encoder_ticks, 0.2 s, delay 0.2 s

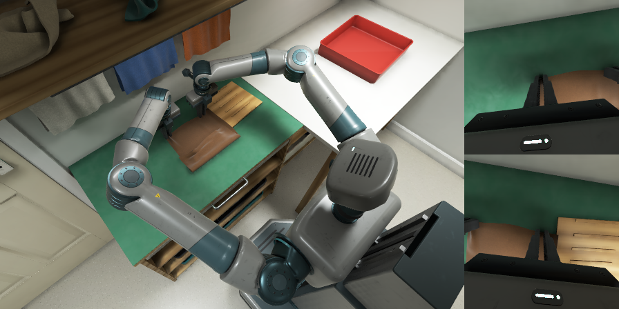R joints 109 13 -108 73 103 -77 57, 739 -44 15, 18 1 -98, 0 -100 -1, 11. L joints 112 22 -113 78 105 -74 51, 743 136 15, 17 -1 -98, 1 -100 1, 9. Torso joints 457. Base. Camera 84 365 903, 39 -35 -85, -67 -74 0
3287,2197,820,2875,3225,1173,2694,11,3317,2303,767,2930,3244,1203,2633,9,457,0,0,2048

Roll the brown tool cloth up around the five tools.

3276,2214,836,2885,3230,1199,2695,1,3306,2318,784,2935,3254,1225,2629,0,456,0,0,2048
